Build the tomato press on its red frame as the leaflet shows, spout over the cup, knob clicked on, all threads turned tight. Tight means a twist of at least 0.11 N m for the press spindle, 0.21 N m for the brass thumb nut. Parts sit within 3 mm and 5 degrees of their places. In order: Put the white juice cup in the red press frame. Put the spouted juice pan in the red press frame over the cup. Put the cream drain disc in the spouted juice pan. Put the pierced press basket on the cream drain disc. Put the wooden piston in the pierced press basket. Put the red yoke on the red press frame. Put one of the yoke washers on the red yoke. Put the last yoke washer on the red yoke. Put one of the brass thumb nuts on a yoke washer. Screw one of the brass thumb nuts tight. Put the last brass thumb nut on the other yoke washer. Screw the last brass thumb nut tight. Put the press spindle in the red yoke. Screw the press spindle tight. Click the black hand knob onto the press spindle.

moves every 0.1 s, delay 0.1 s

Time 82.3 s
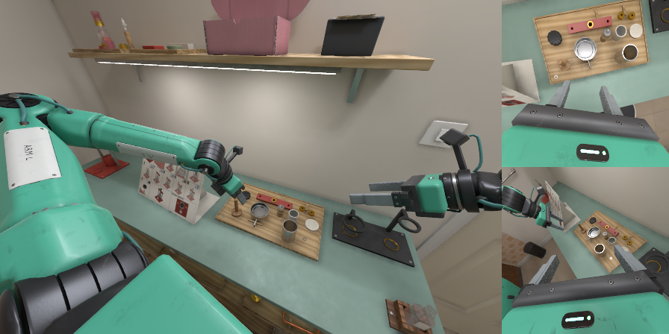C536 R566570322441558556578524557110e630609241 L488609355527593526569500428059e384532335

L495498503501498500500
L493498505501497499500
L491498506501496499500e492506495
L489499508501496499500e493506494
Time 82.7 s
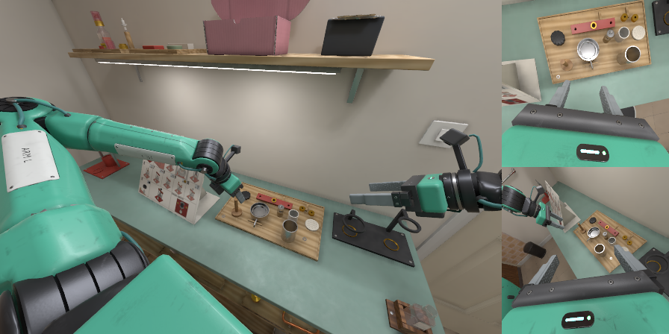C536 R566570322441558556578525557110e630609241 L486609357527592527572500430059e381535333

L487498509501495500500e490508493
L486499510500495499500e490513492
L485500510500494499500e489516492
L485502509500494499500e489517492
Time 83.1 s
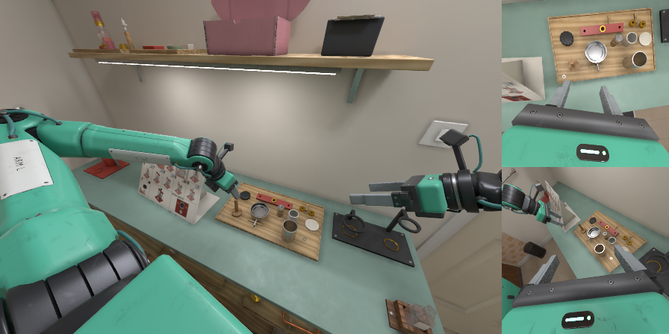C536 R566570322441558556578525557110e630609241 L480609362526592529576499435059e375542329

L487504508499494499500e490520494
L489505508499495498500e491524494
L491506507498496498500e492526495
L494507505498496498500e494529497
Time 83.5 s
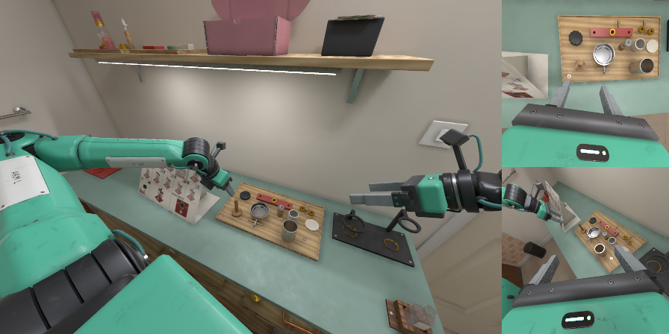C536 R566570322441558556578525557110e630609240 L475611366526592530581496441059e371553326

L497509503498497498500e497530500
L501510502498498498500e502534501
L506511501497500498500e503535504
L512510500497501498500e510536509
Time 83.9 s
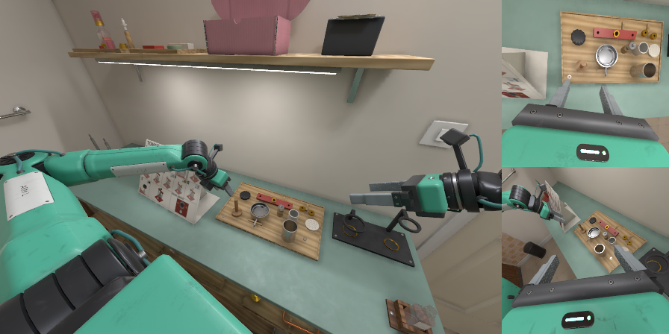C536 R566570322441558556578525557110e630609240 L475615368528592527583491445059e371566326

L518509499497502498500e516540513
L523509497498504498500e520537515
L525507496498505499500e522531517
L527505495499506500500e525527519
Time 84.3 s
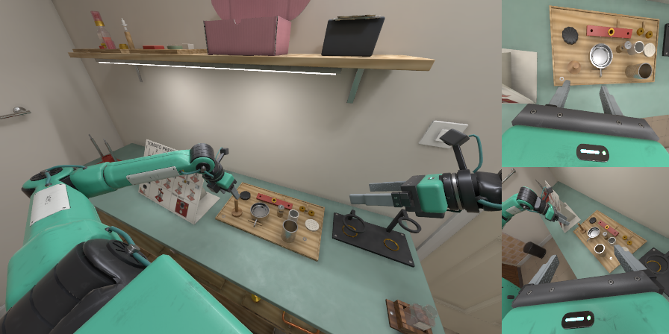C536 R566570322441558556578524557110e630609240 L483620368531592522580487441059e378580332

L530502495500507500500e527524520
L531501495500507501500e528519521
L531499494500507501500e530515521
L530497493501508502500e530511521
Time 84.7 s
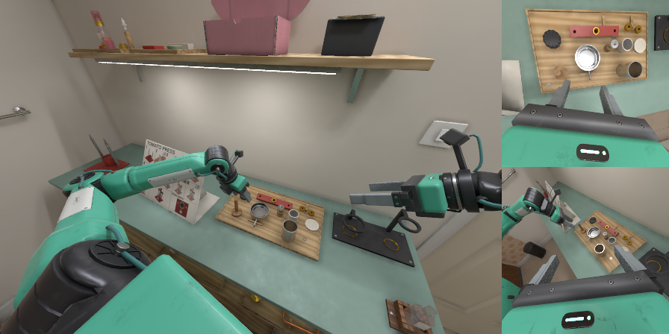C536 R566570322441558556578524557110e630609240 L496621366532593518574487434059e390588341

L528496493502508502500e531506520
L527495494503508502500e530502519
L525494493503507503500e528500518
L522494493503506503500e527499516
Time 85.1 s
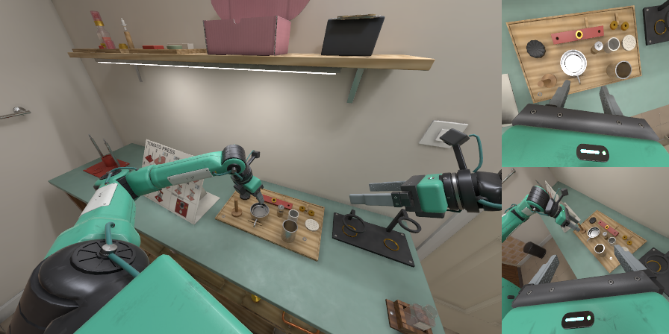C536 R566570322441558556578524557110e630609240 L508620364531593517566491425059e401589348

L519494495503506502500e524498513
L516494496503505502500e520498511
L513494496503504502500e517497509
L510495496502504502500e514498507
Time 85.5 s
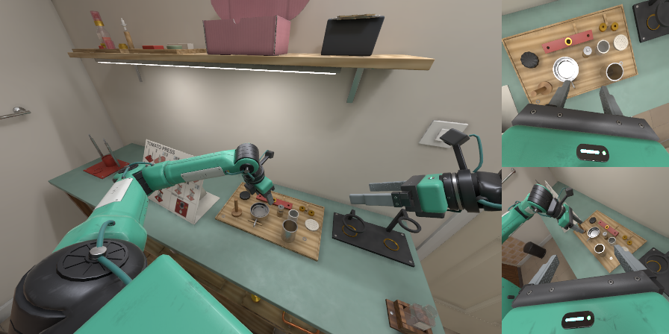C536 R566570322441558556578524557110e630609240 L515618362529594519560497420059e410588353

L507496497e510498505
L505498497501502501500e507498504
hold
hold
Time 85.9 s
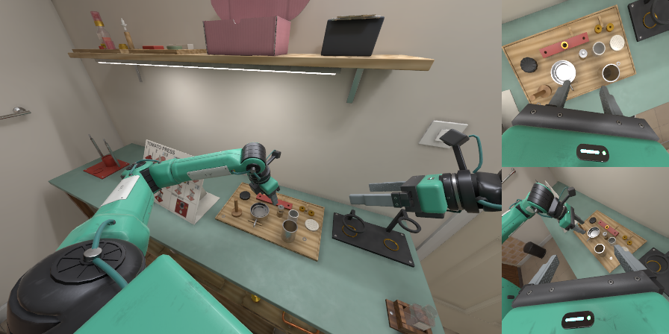C536 R566570322441558556578525557110e630609240 L518617361528594519557500418059e412587355

hold
hold
L505496501
L512493504
L524492508500501501500
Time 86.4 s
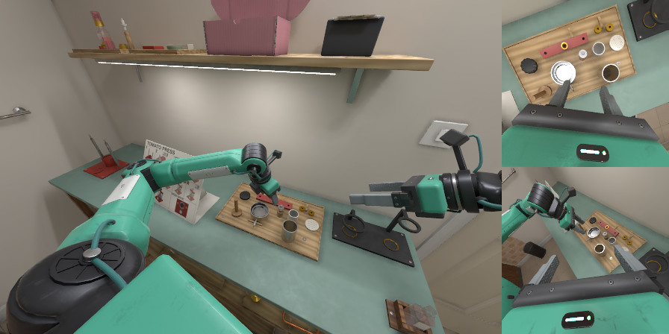C536 R566570322441558556578524557110e630609240 L520616362528594519557500418059e415587356

L535496511499503502500
L539509513498505503500
L536524513498507505500
L530536510497509505500
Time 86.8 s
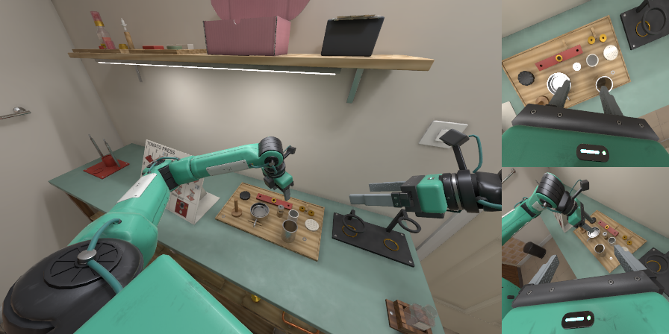C536 R566570322441558556578525557110e630609240 L533618367525595516553500415059e431590360

L525542508497509505500
L521545506498507504500
L518543505499505503500
L513535504500503501500
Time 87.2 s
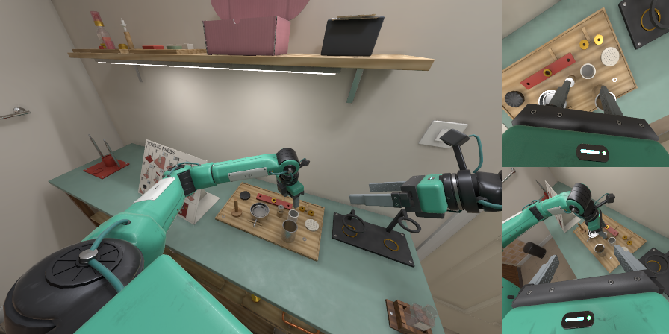C536 R566570322441558556578524557110e630609240 L544636371520598509542500409059e442596359

L508524503500502500500
L505513501
L502507500
hold
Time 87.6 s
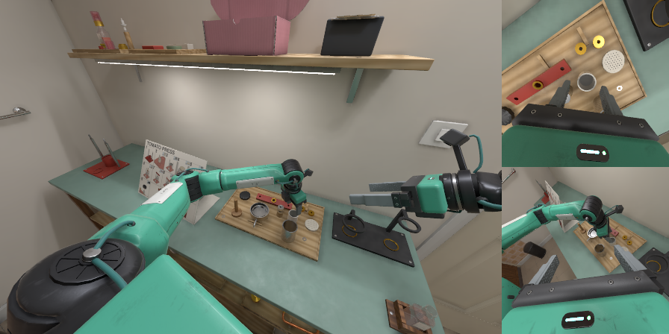C536 R566570322441558556578524557110e630609240 L548645372519598508540500408059e444599358

hold
L500499499
hold
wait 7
L501505499
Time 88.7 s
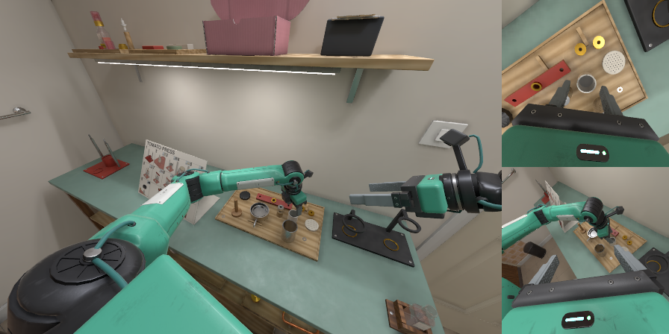C536 R566570322441558556578525557110e630609240 L548646372519598508540500408059e444599358

L502513498
L502520497
L501523498
L501521499
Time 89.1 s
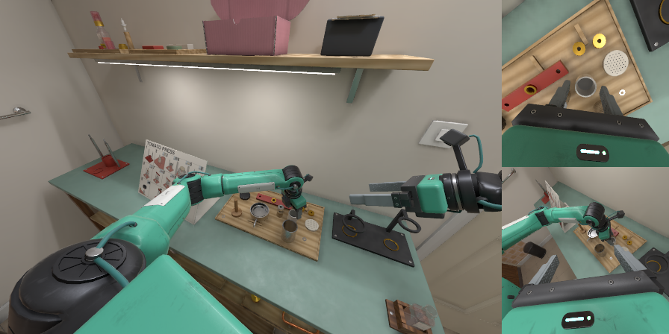C536 R566570322441558556578525557110e630609240 L548653372519598508540500408059e445603357

L500516499
L500508499
L499503499
L500500499
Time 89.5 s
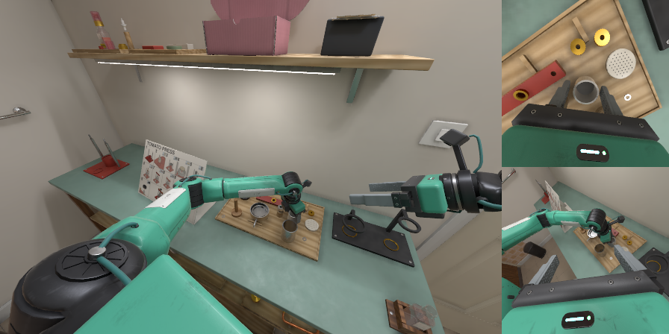C536 R566570322441558556578525557110e630609240 L549658372519598508540500408059e445604356

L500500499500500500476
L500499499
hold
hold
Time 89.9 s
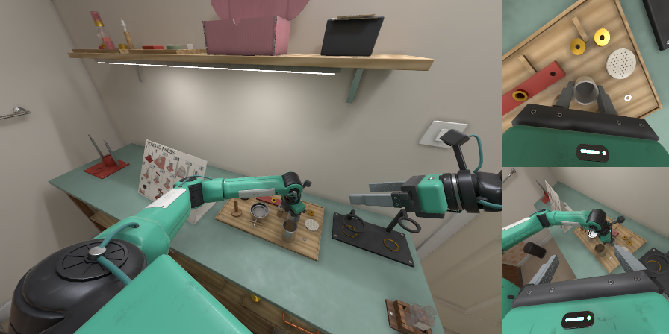C536 R566570322441558556578525557110e630609240 L549658372519598508540500408044e445605356

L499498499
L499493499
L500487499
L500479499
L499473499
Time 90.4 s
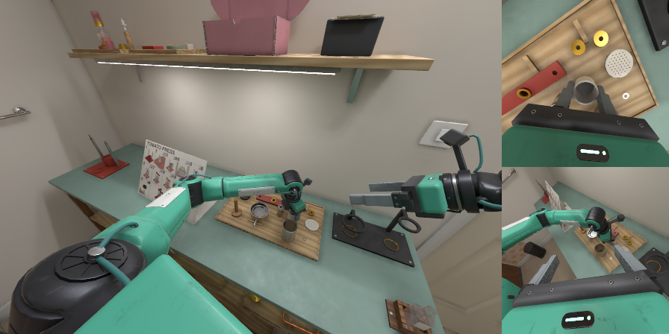C536 R566570322441558556578525557110e630609240 L549654372519598508540500408044e445603357

L496467500
L493463501
L490456502502499500500
L488450503505498499500
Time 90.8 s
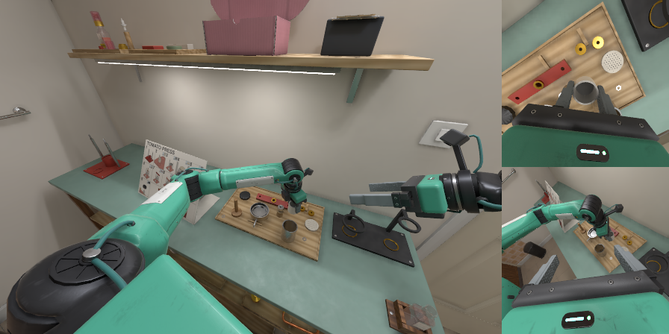C536 R566570322441558556578525557110e630609240 L546638372519598509541501409044e443597359

L487446504507497498500
L485446505508496497500
L484447505509495497500
L482448506509495497500
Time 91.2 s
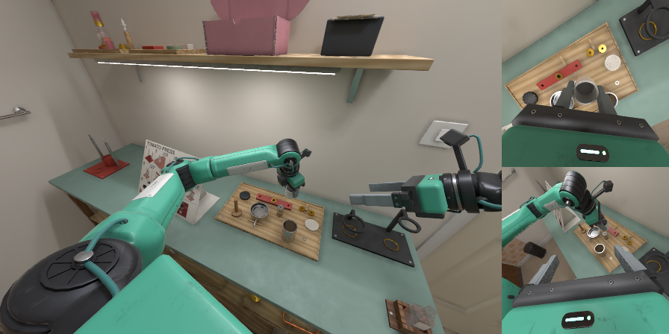C536 R566570322441558556578525557110e630609240 L540616375523595522546509412044e437587362

L478450506508494498500
L474452506506493498500
L467456506503492499500
L462461507500492500500
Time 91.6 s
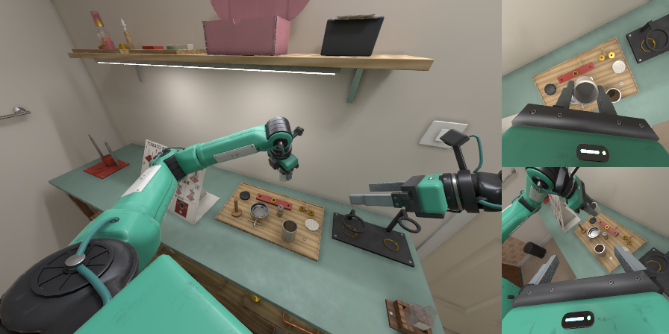C536 R566570322441558556578525557110e630609240 L529596378523592532555515418044e429579362

L456468508500491501500
L452476508500491501500
L450482508500491501500
L451488508499491501500
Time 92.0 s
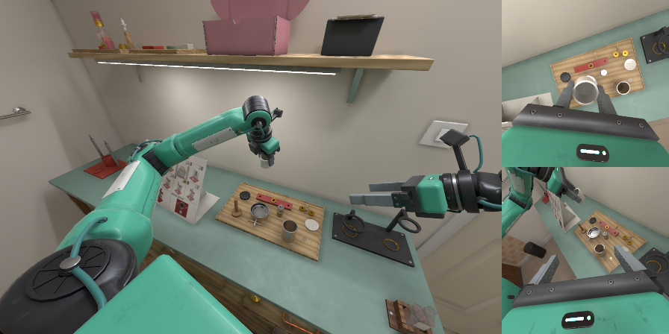C536 R566570322441558556578525557110e630609240 L510585382518592535565516425044e415573359

L460493506499492501500
L471497504500494501500
L483499502
L492499500500499501500
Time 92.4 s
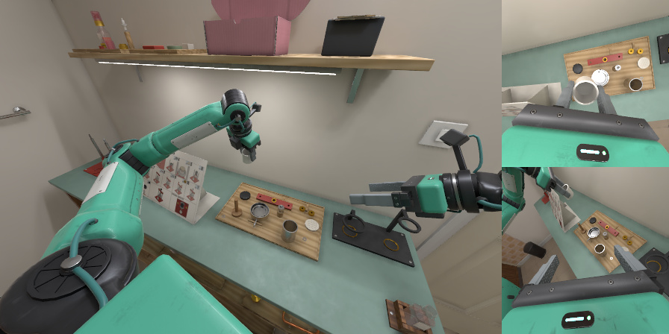C536 R566570322441558556578525557110e630609240 L497584384514592536571516431044e405571354

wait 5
L500498498
hold
hold
hold
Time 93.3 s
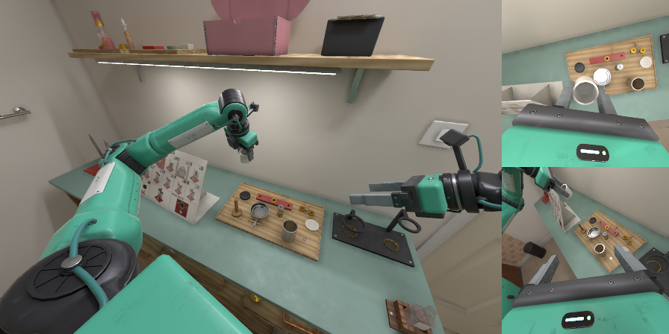C536 R566570322441558556578524557110e630609240 L496584384513593535571516431044e404571354

B500501500
B499505500
L500499498 B497511500
B495518500
B493524500
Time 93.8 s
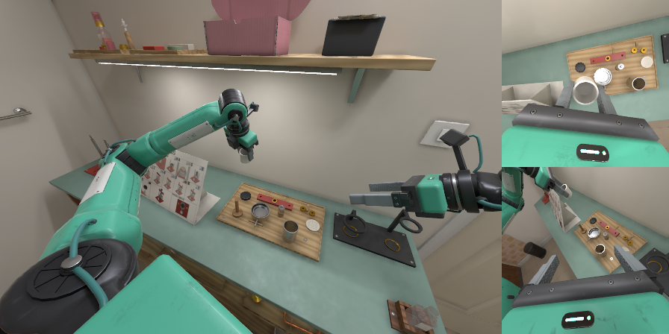C536 R566570322441558556578525557110e628609241 L496584384513593536571516431044e402571355

B492529500
B490535500
B489540501
B487545501
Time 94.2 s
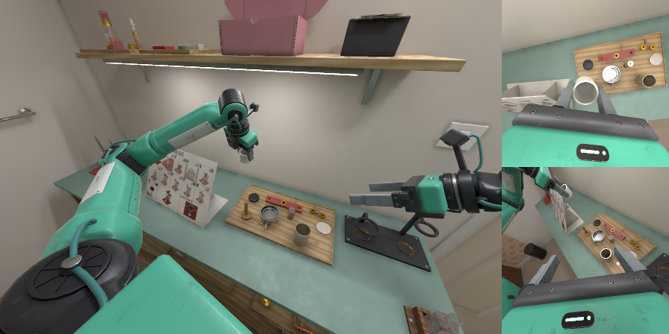C536 R566570322441558556578525557110e627609241 L496584384513593536571516431044e401571355

B486550500
B485555500
B484558500
B482561501
